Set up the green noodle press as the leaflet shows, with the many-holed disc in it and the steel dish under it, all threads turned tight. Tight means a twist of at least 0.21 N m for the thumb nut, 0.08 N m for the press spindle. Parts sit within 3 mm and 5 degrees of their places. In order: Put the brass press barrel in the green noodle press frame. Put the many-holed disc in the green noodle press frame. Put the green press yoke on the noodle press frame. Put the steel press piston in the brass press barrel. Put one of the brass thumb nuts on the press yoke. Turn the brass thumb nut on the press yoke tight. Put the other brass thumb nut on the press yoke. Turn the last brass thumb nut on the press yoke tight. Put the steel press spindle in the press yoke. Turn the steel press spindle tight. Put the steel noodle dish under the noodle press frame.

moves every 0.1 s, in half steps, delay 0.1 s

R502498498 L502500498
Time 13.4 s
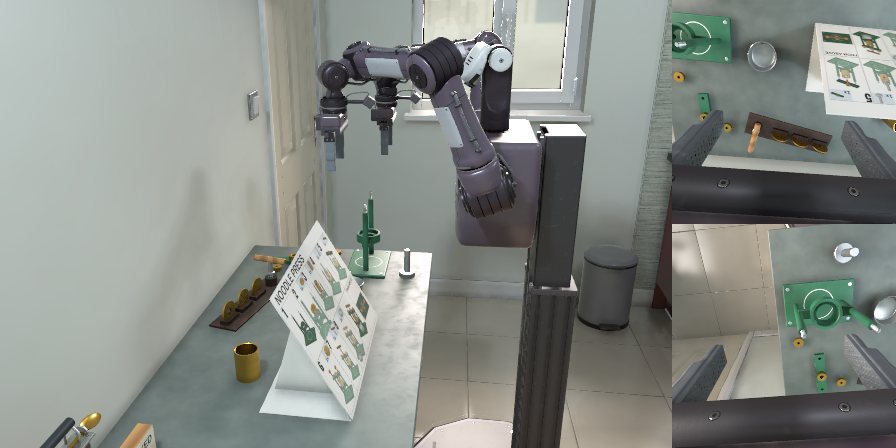C521 R533619712500600500482500402110e608550731 L496607633500600500482500402110e549542574

R502494498 L502496498
R502484498e496484498 L502484496e498486502
R502470496e496470500 L502470496e496472500
R504458496e496460500 L504458496e498462502
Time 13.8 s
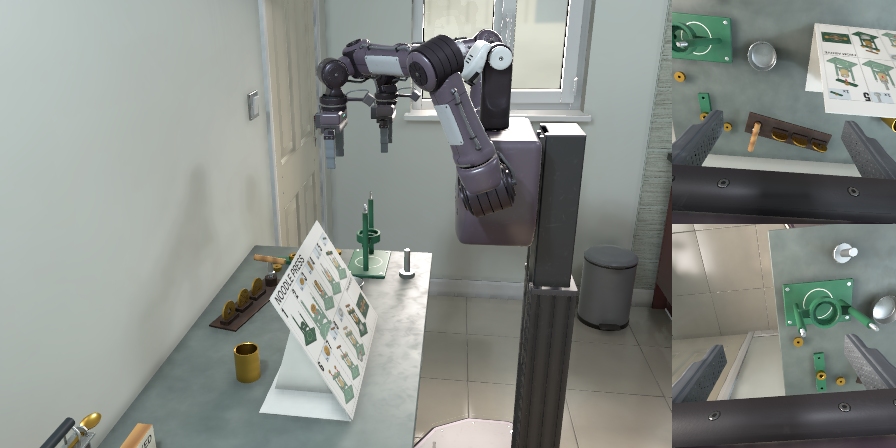C521 R533615712500600500482500402110e608547731 L496604633500600500482500402110e549538574

R504450498e498456494 L504450498e502458508
R502450498e496454494 L502450498e502458508
R502454498e496456496 L502454498e500458506
R502458496e496458498 L502458498e498460504
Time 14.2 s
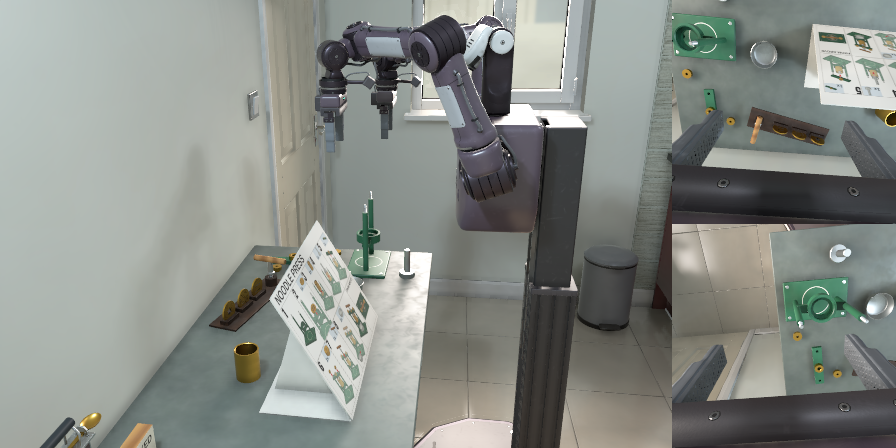C521 R533605712500600500482500402110e608537730 L496593633500600500482500402110e550529575

R502460496e496458500 L502460496e498460502
R502458498e496458500 L502458496e498460502
R502458498e494458500 L502460496e496460502
R502458496e494458500 L504460498e496460502
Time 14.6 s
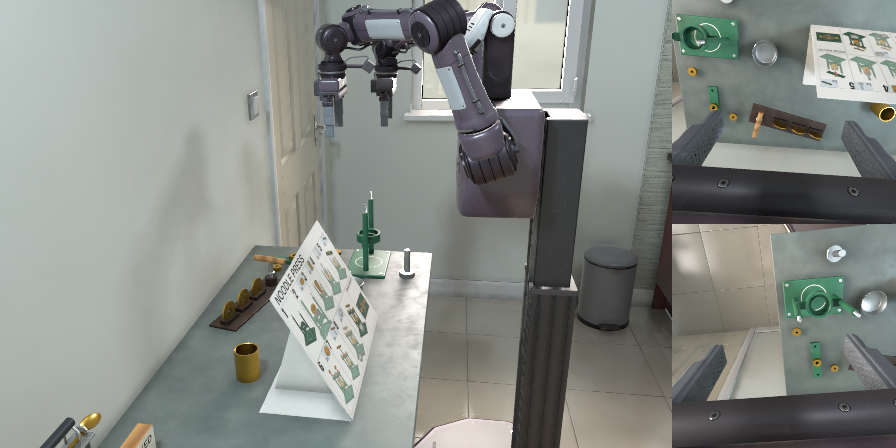C521 R533595712500600500482500402110e608528730 L496584632500600500482500402110e550520575

R502458496e496458500 L504460498e496460502
R502456498e496458500 L502458498e498460504
R504462498e496460502 L502462496e496462500
R504472496e494464506 L502472496e490466495
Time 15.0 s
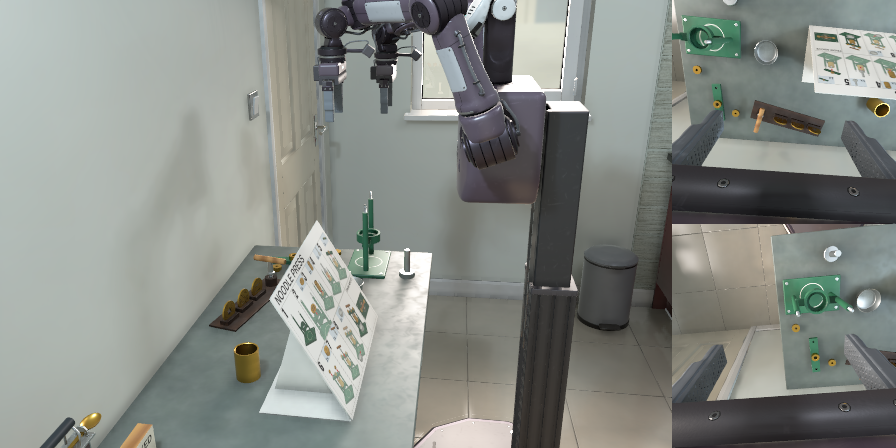C521 R533587712500600500482500402110e608519731 L496575633500600500482500402110e550511575

R502486496e494480506 L502486498e490480497
L502496498
hold
hold
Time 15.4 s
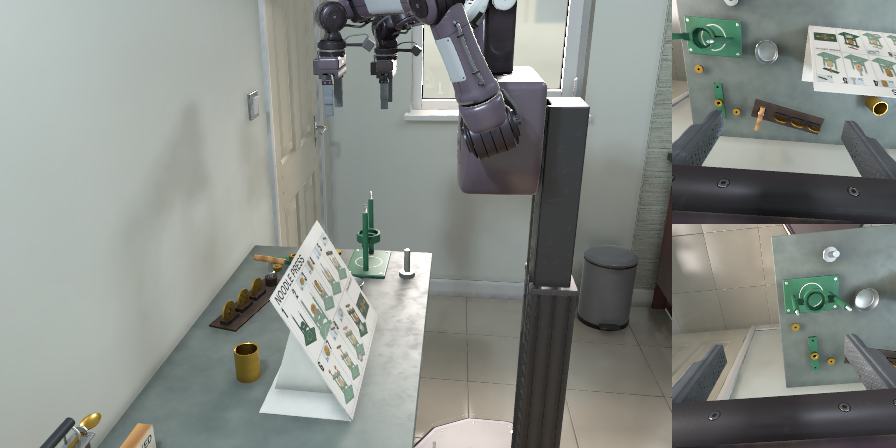C521 R533585712500600500482500402110e608517732 L496574633500600500482500402110e549508574

hold
hold
R502498498
R500496504500502502500
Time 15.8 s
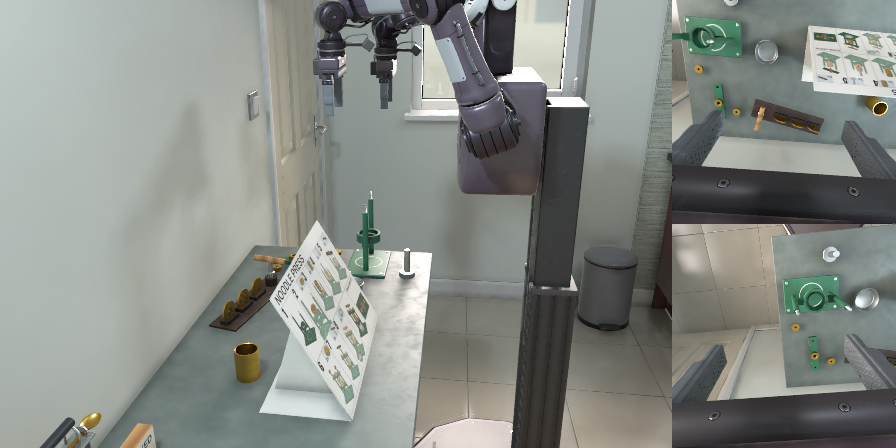C521 R533585712500600500482500402110e608517732 L496574633500600500482500402110e549508574

R499494510498506504500
R499492516494510506500
R497492522492512506500e515512511
R498492530490514509500e519514511
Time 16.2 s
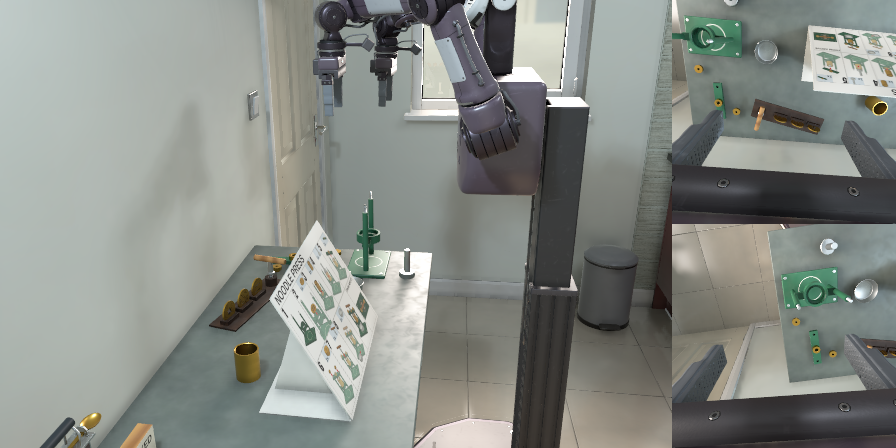C521 R532584716496600496476495403110e610519734 L496574633500600500482500402110e549508574

R496490536491518511500e523520517
R496492542489520513500e523524521
R497494548487522513500e525530525
R497498554485524513500e525536527
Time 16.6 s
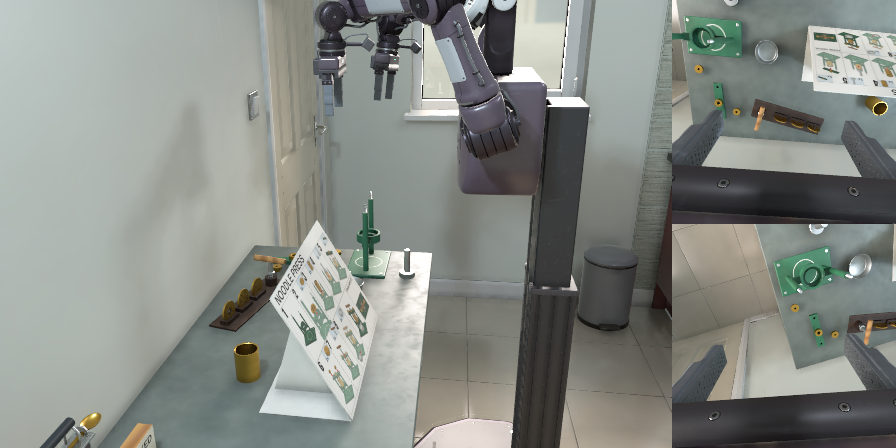C521 R531583726486598488463483409110e617525738 L496574633500600500482500402110e549508574

R497504558483526513500e526540529
R497510560481528513500e524546531
R499518562479528511500e522552531
R499528560476526509500e518556531
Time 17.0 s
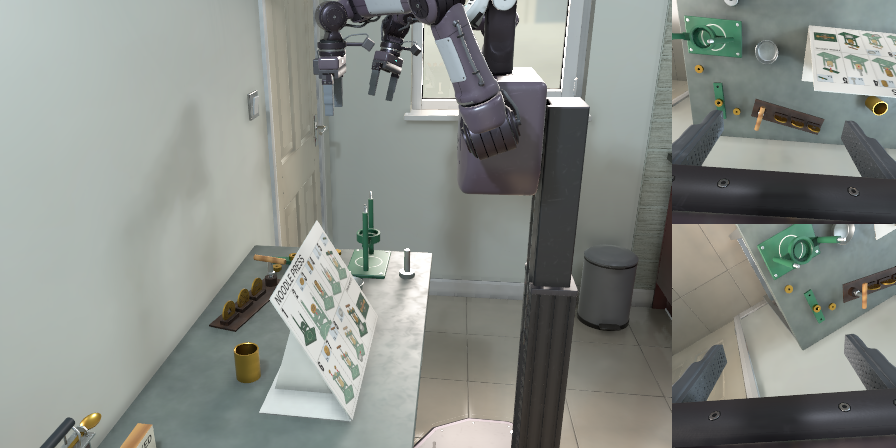C521 R530585740473593477447466422110e623536745 L496574633500600500482500402110e549508574

R499538558476526509500
R495550552476526507500
R492560544476524503500e498566532
R488568539476522501500e490568531
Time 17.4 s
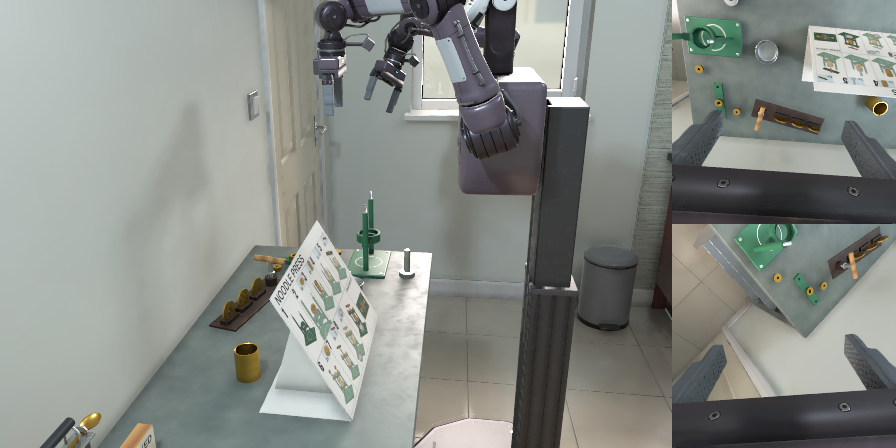C521 R529596752463586465436449442110e625550752 L496574633500600500482500402110e549508574

R483576529476520499500e481570529
R479584515476516495500e474572529
R472590503480512493500e461566526
R468592494483510491500e455562522
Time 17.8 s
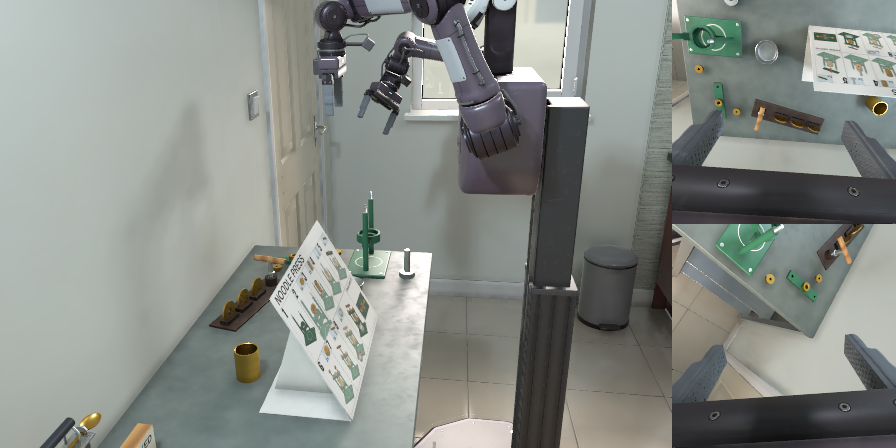C521 R523615757460580455429442461110e620565758 L496574633500600500482500402110e549508574

R467592486485508489500e449558519
R465588478487504487500e441550515
R464586472493502484500e435548511
R464582468497500484500e432544508
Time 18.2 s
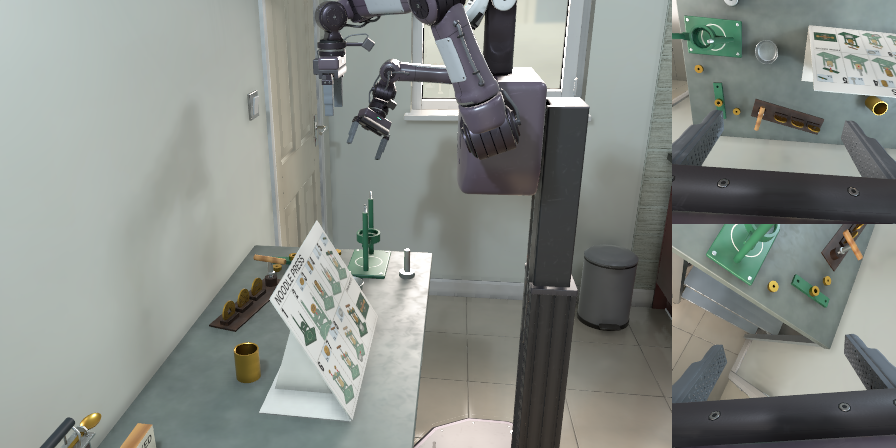C521 R515635753467579448421447469110e608576761 L496574633500600500482500402110e549508574

R466574470501496484500e428532504
R468566472507496484500e428512502
R469556478511496483500e428500498
R475550485515494483500e426500494
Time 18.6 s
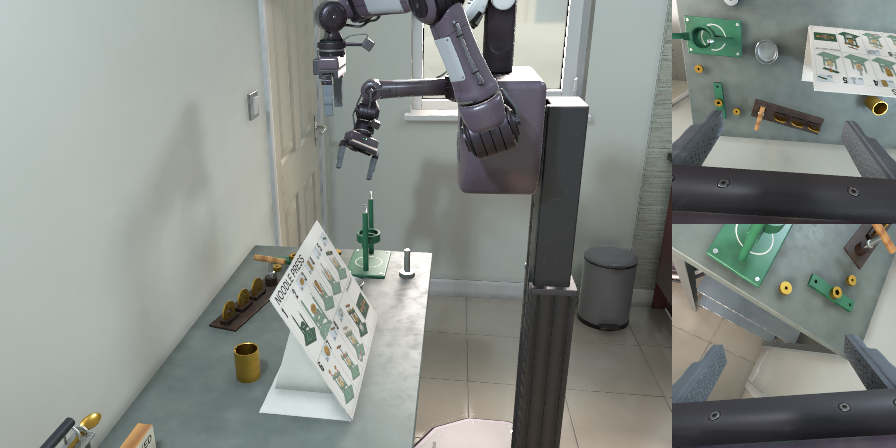C521 R507651748479584450416458465110e593580762 L496574633500600500482500402110e549508574

R478540495519494485500e429498492
R480534503519494487500e435486487
R481526511521496489500e441480487
R481516519523496489500e441478483
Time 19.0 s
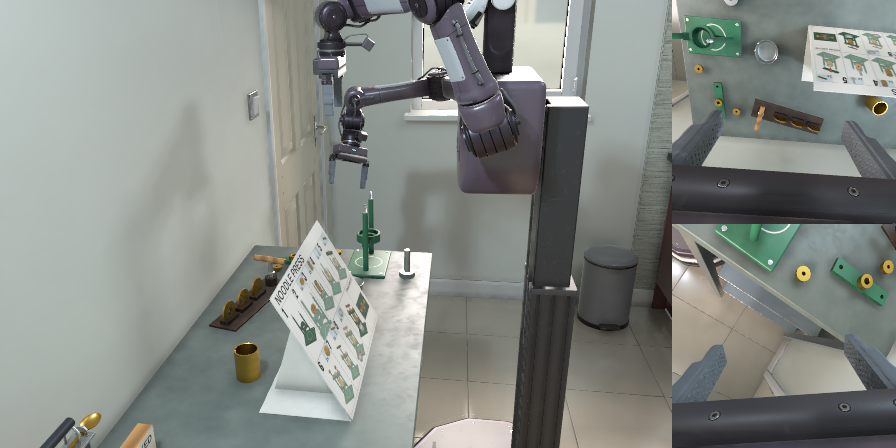C521 R501659749490592463414473456110e580577759 L496574633500600500482500402110e549508574

R483506525526496491500e447476483
R486498531526498493500e455476482
R488494533524498493500e457474482
R488488535524498495500e461478482
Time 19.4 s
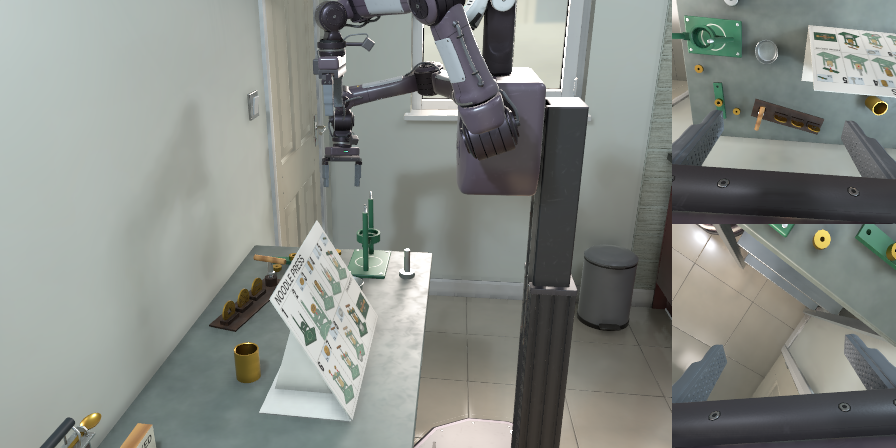C521 R498660756497598480414488451110e570572756 L496574633500600500482500402110e549508574

R488484533522500497500e465476482
R491486528520500497500e471478483
R493484526516500497500e475482485
R495484522514500499500e477488487
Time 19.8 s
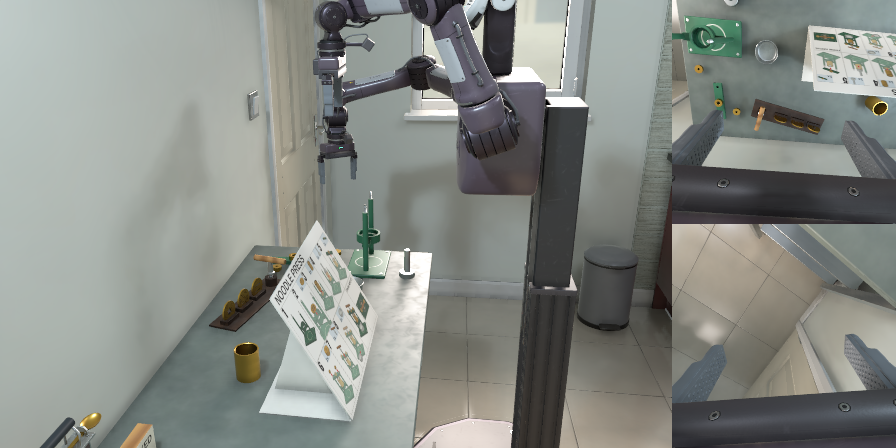C521 R495657763500600495414497449110e566567753 L496574633500600500482500402110e549508574

R497486516510500499500e481490489
R500490508506500500500
hold
hold
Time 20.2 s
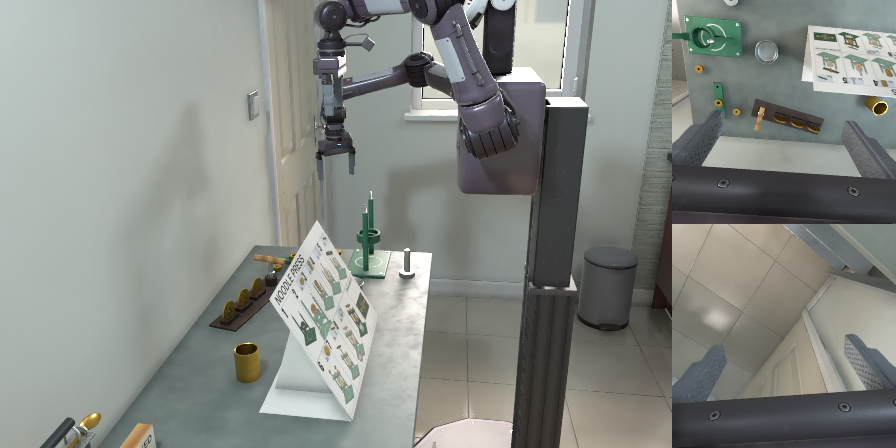C521 R494655766500600500414500449110e565565752 L496574633500600500482500402110e549508574

R502498498
L502500496500500500460
L500506492500502500500
L493514486500506500500
L481528473500510500500
L468546458502516500500
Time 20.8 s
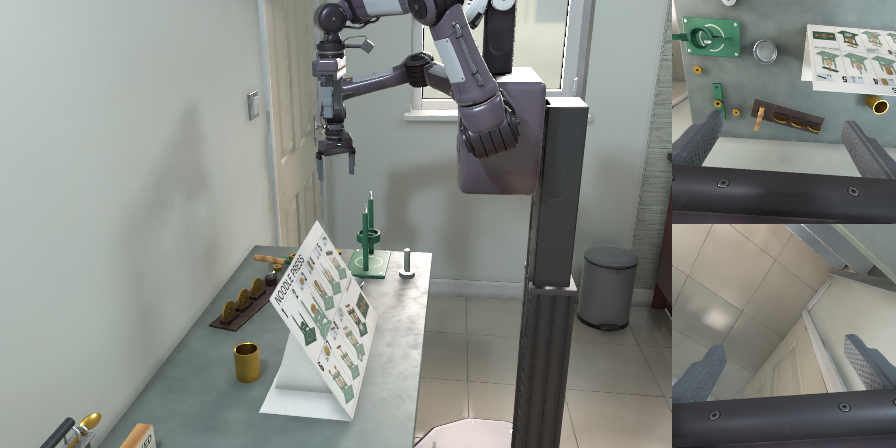C521 R494655766500600500414500449110e564565752 L494576631500600499479500402105e547509572

L457564446502524500500e454528462
L449576435500528500500
L442582433500530502500e448540467
L442582433500532502500e450544469
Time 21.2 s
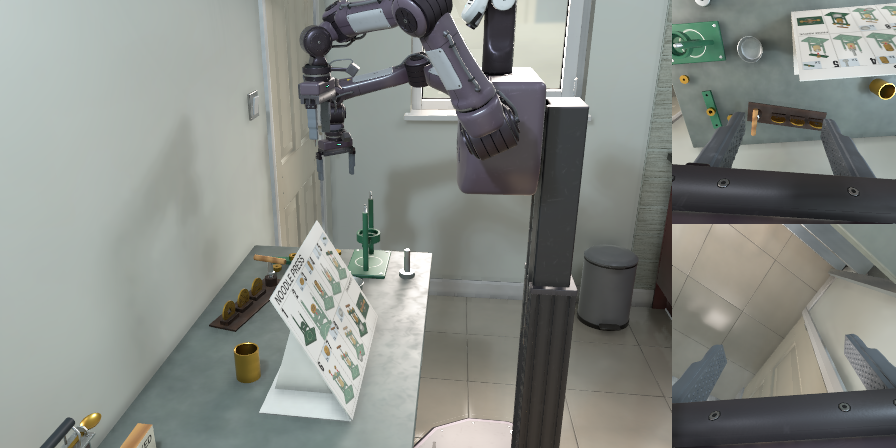C521 R494655766500600500414500449110e564565752 L483591619501600500462500408070e538516562

L446582433500532500500e450548471
L444580433500530502500e451550473
L444582433500530502500e451554475
L444582433500530502500e451562477
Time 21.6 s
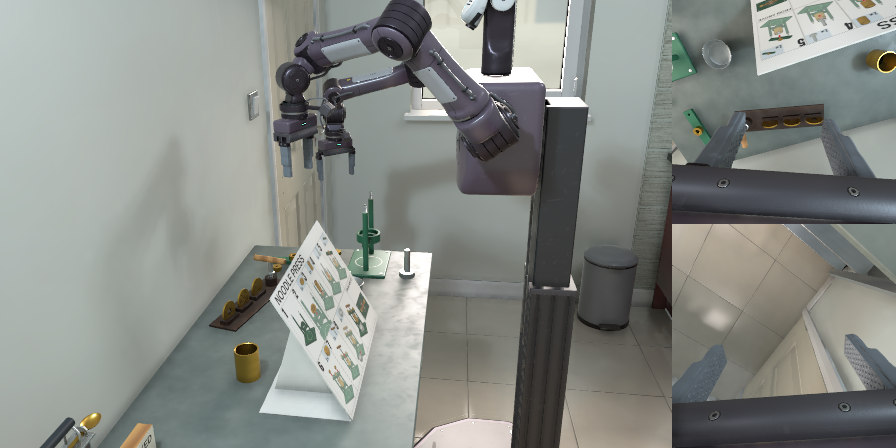C521 R494655766500600500414500449110e565565752 L470610605500600500441500420070e528527555

L442582433500530502500e453568478
L442582433500532500500e455570484
L444582433500532500500e457572490
L444582433500530502500e462572496
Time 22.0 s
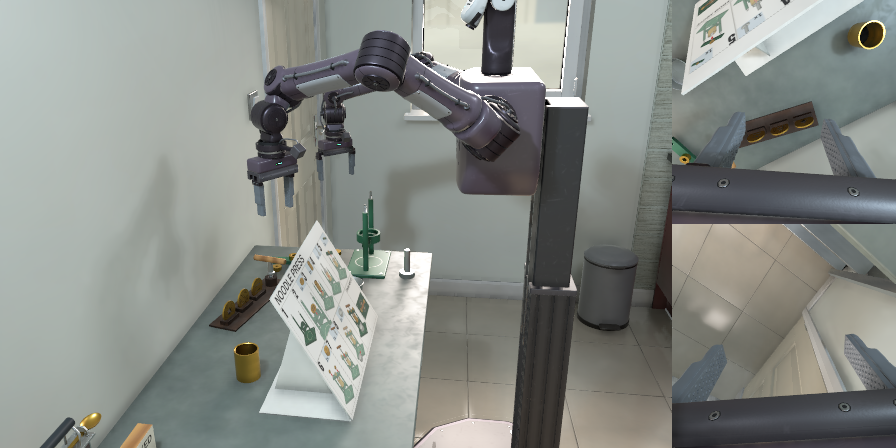C521 R494655766500600500414500449110e565565752 L457628590501600500423501436070e518542550

L444582433500530502500e464572502
L444582433500532502500e464576510
L450582431500530502500e469578512
L462584426500524502500e476576507
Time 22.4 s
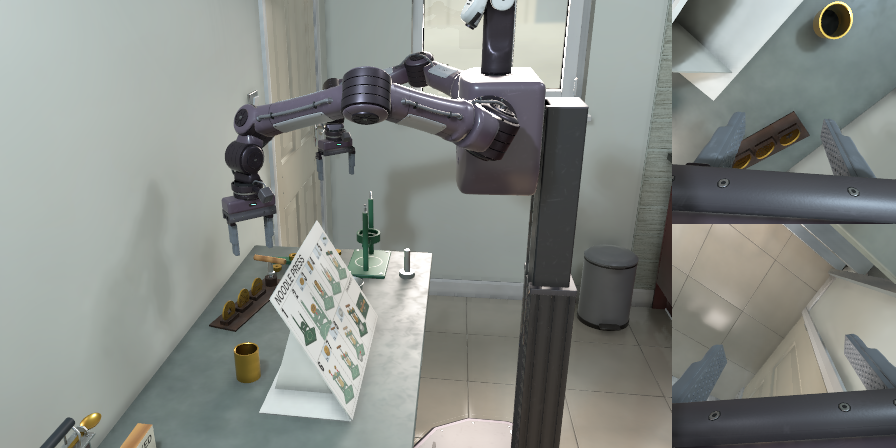C521 R494655766500600500414500449110e565565753 L445647575501600500410501455070e512557550

L482584421500518502500e488572493
L502584416500510502500e499566476
L514574421500504502500e505560472
L520564429e507550474
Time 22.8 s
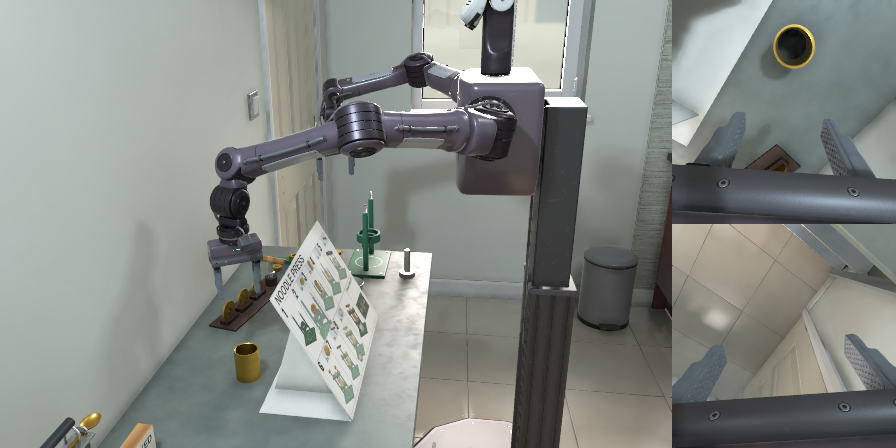C521 R494655766500600500414500449110e565565753 L441666558500600500406500466070e512571544

L519548447e505536484
L512530467
L507512484
hold
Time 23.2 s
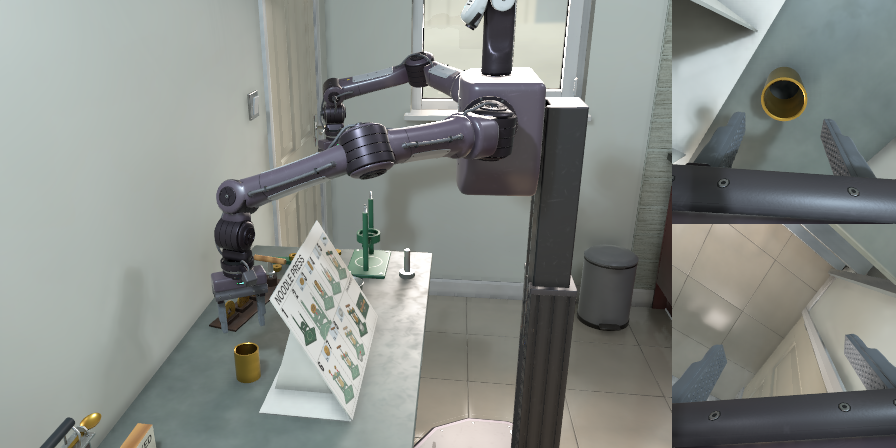C521 R494655766500600500414500449110e565565752 L444676548500600500406500466070e514576540

L502498500
hold
hold
L504506500
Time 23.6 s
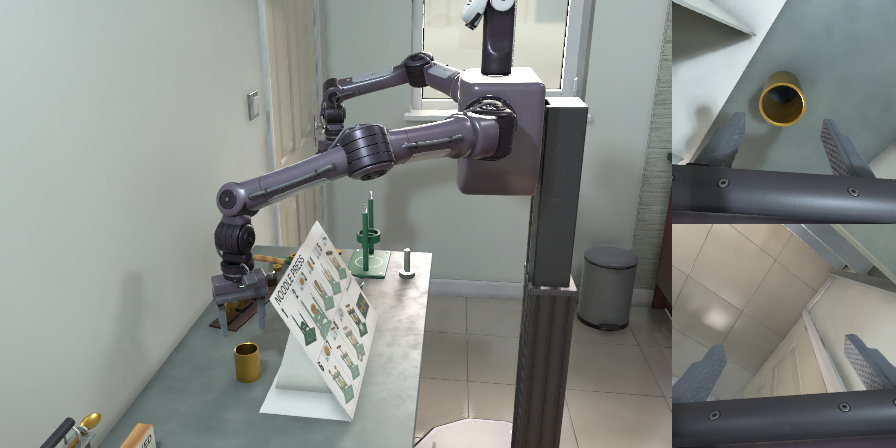C521 R494655766500600500414500449110e565565753 L444676547500600500406500466070e514576540

L504516500
L504532500
L506550500
L506556500
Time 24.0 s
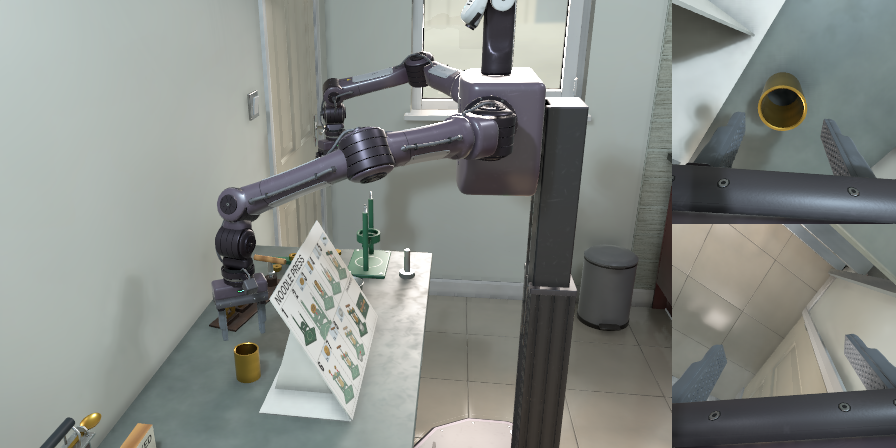C521 R494655766500600500414500449110e565565753 L444681547500600500406500466070e513580542

L504550498
L502538500
L504528500
L504516502
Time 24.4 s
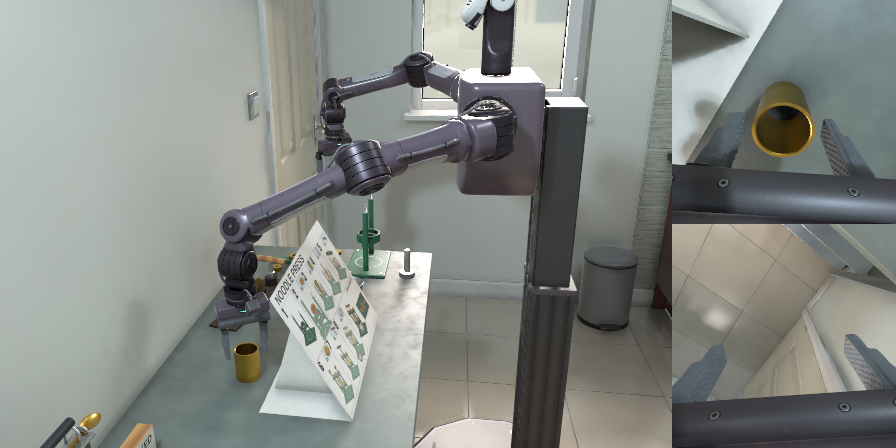C521 R494655766500600500414500449110e565565753 L444692547500600500406500466070e512587545

L504506500
hold
hold
hold
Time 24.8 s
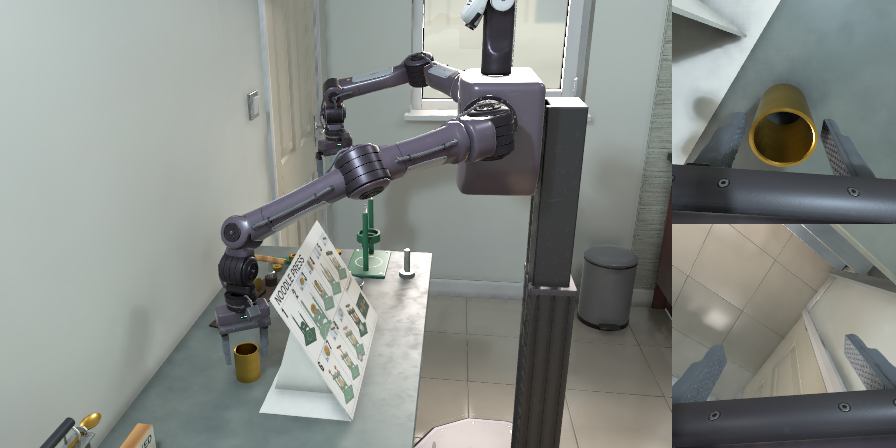C521 R494655766500600500414500449110e565565753 L444694547500600500406500466070e512587546

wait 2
L508496498
hold
L506496500
hold
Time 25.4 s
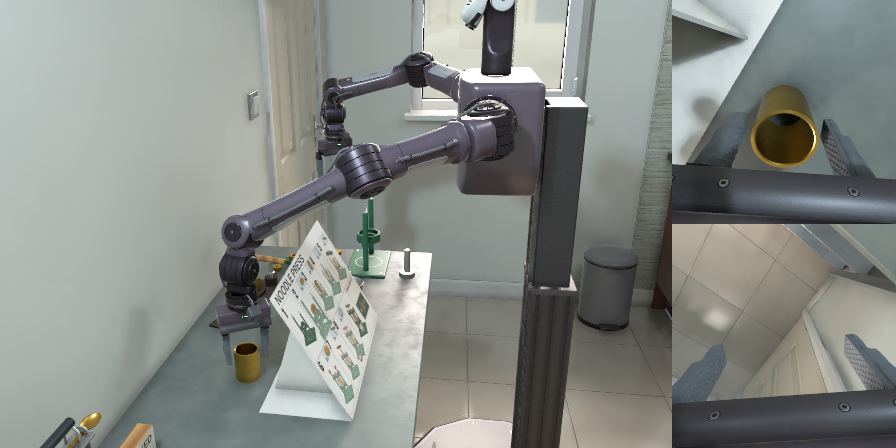C521 R494655766500600500414500449110e565565753 L445693547500600500406500466070e512587545

hold
L504498500502500500460
L504498500502500500460
L504498498500500500460
L504498500500500500460
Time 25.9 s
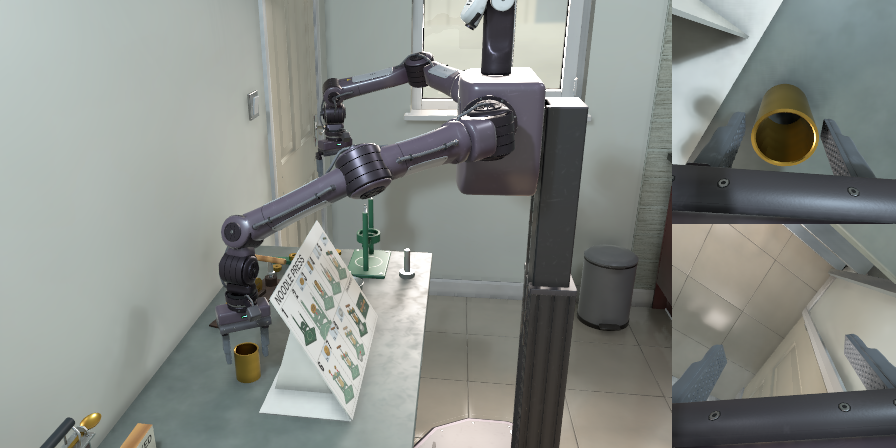C521 R494655766500600500414500449110e565565753 L445693547500600501406500466059e512587545

L504500500500500500460
L504500500500500500490
R504502498500500500460 L504498500500500500490
R504514498500500500460 L504486500500500500490
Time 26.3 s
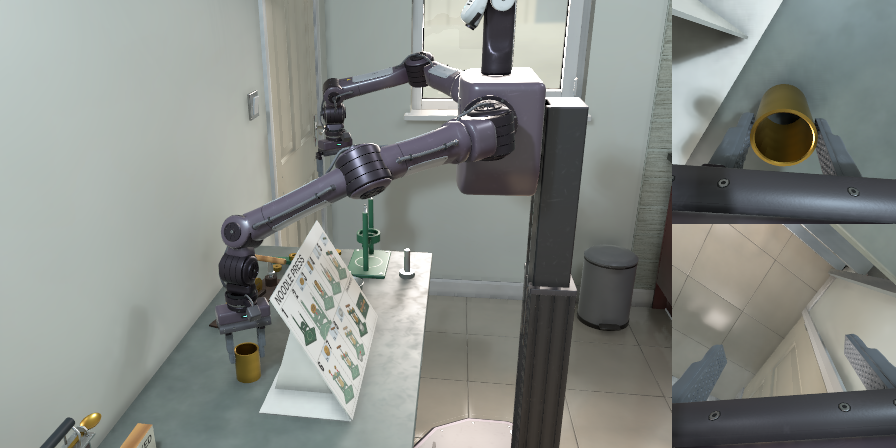C521 R494655766500600500414500449110e565566753 L445693547500600500406500466054e512587545

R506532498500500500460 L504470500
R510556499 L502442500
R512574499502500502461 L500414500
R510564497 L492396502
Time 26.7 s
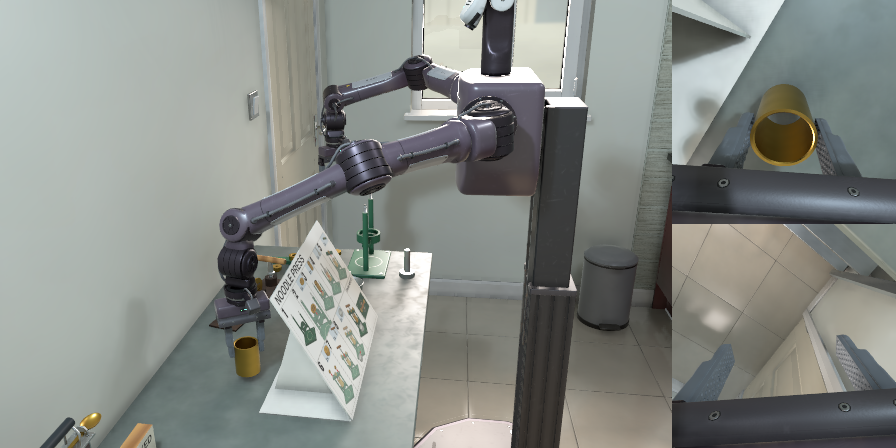C521 R495665766501600500414501449080e564571753 L444685547500600500406500466054e513580541

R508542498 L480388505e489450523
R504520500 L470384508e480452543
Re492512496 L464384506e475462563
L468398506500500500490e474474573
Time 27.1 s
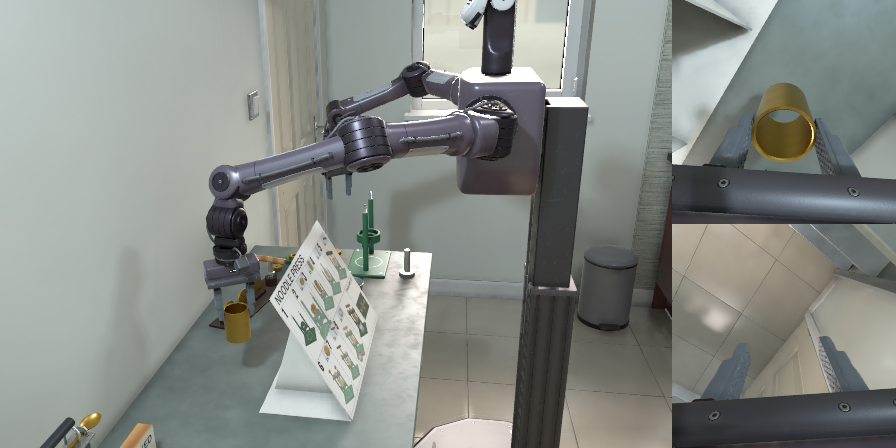C521 R496673765500600501414500449063e564574753 L439660548500600501406500466044e511569546

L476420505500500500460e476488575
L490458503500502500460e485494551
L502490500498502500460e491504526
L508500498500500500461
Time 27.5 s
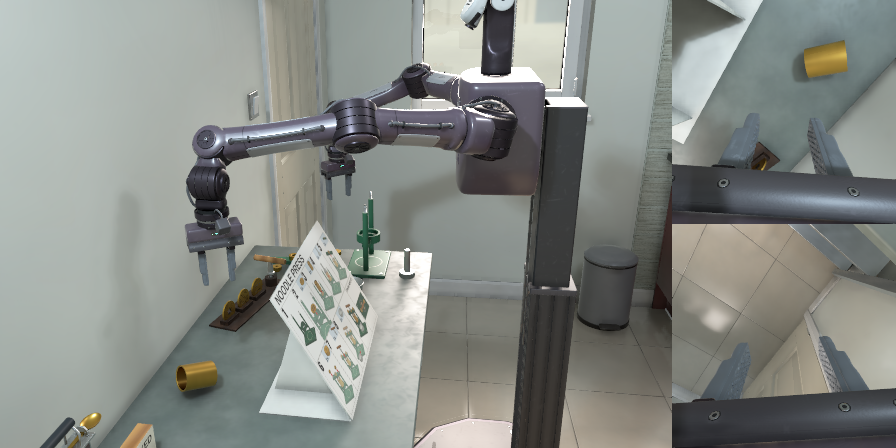C521 R496673766500600500414500449063e564574753 L433646549500600501406500467032e508566555

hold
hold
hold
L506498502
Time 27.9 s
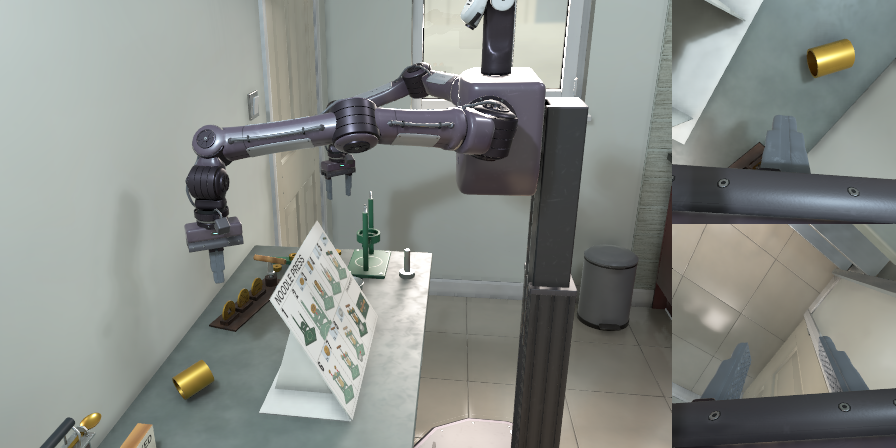C521 R496673765500600500414500449063e564574753 L433647549500600501406501467000e508566555

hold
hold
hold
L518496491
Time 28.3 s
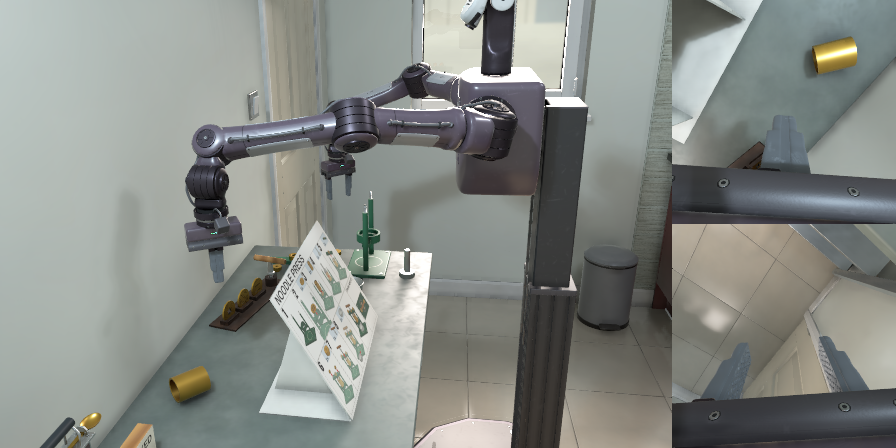C521 R496673766500600500414500449063e564574753 L433646549500600501406501467000e508566555

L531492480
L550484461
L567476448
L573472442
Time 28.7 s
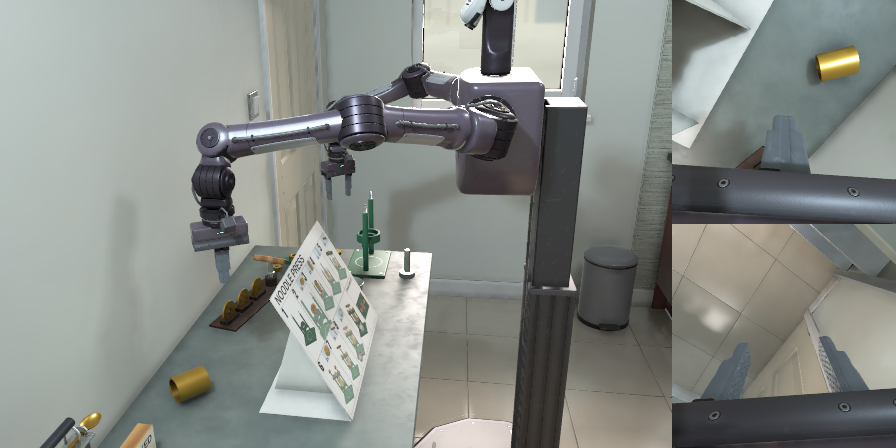C521 R496673766500600500414500449063e564574753 L440644544500600500406500467000e516561538

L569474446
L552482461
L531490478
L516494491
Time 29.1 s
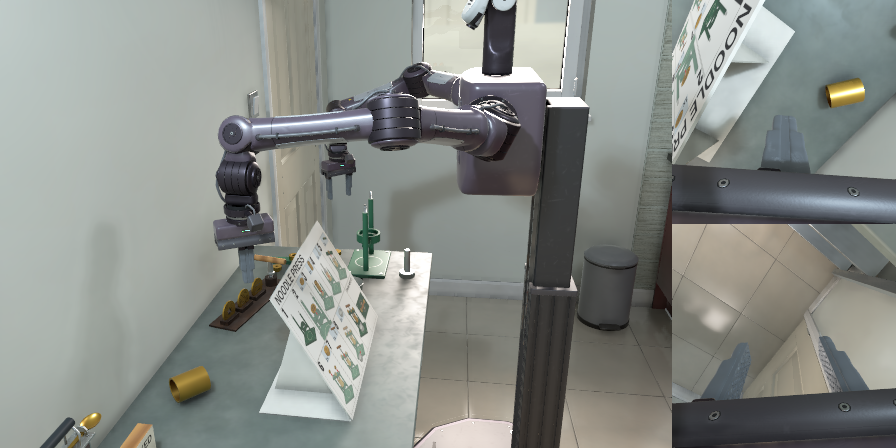C521 R496673765500600501414500449063e564574753 L453639533500600501406500466000e526559526

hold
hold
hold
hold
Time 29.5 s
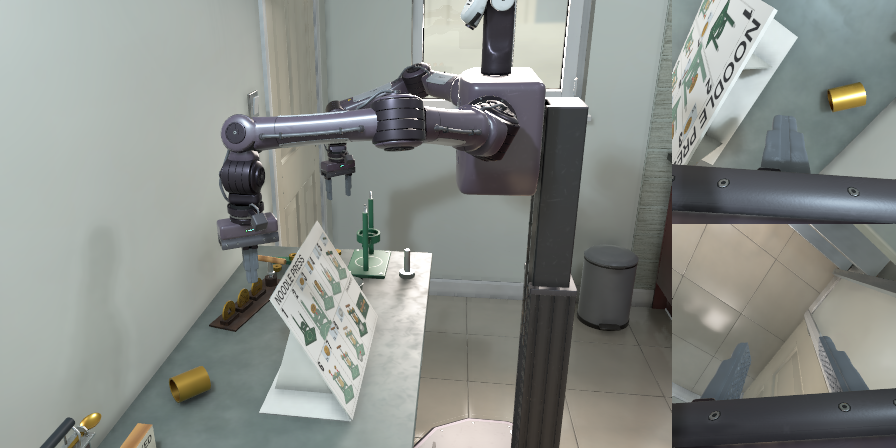C521 R496673765500600500414500449063e564574753 L454639533500600501406501467000e527559525

B498504495
B493511486
B488520475
B484528465
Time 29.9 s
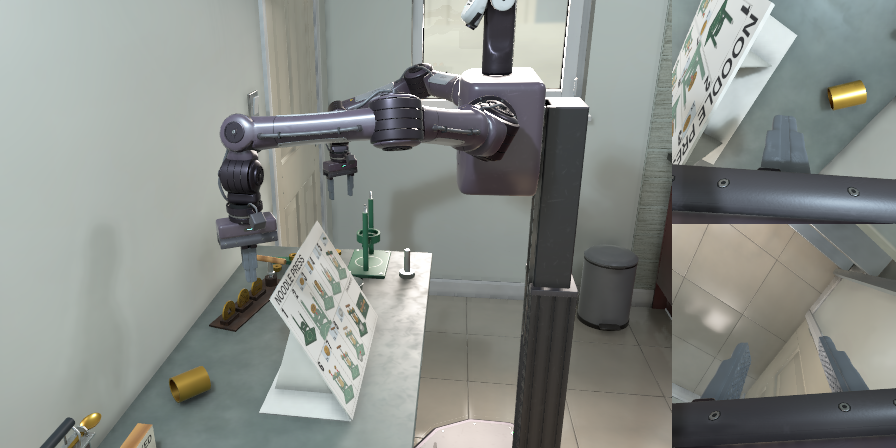C521 R501674766500600500413500452063e571574750 L452639535501600500405501469000e525559523

B481536457
B478542449
B475547442
B473552436
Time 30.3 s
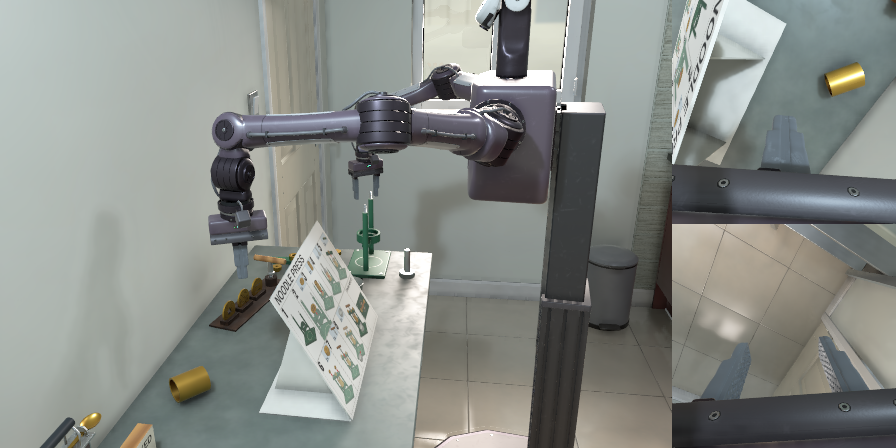C521 R527673761500600500407500464063e596574734 L446639538500600501401500483000e515559518

B471556431
B470559428
B470560426
B469560426
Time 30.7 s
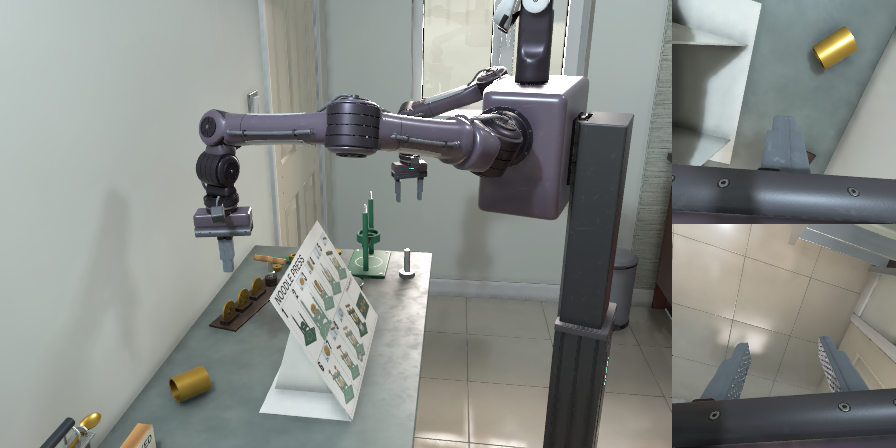C521 R564673748500600500401500485063e626574706 L438639548500600500400500504000e500559513

B469560427
B470558429
B472555432
B474550438
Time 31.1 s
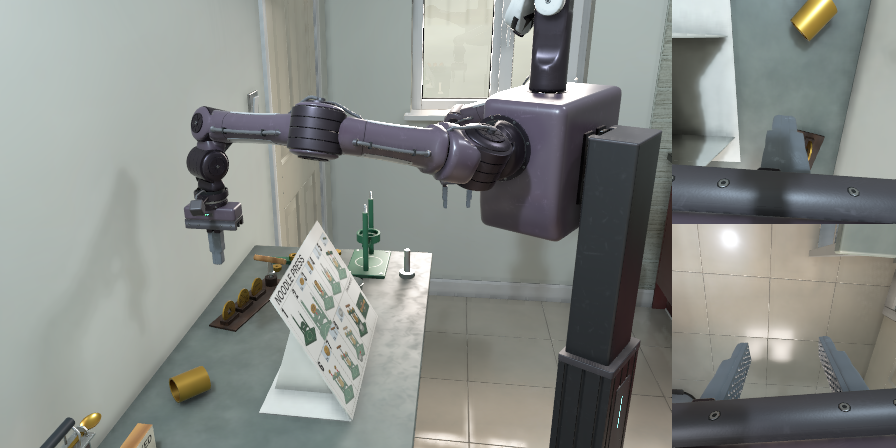C521 R599673725500600501400500508063e650574672 L431639559501600500404501527000e485559511

B477545445
B479539452
B482532459
B486524469
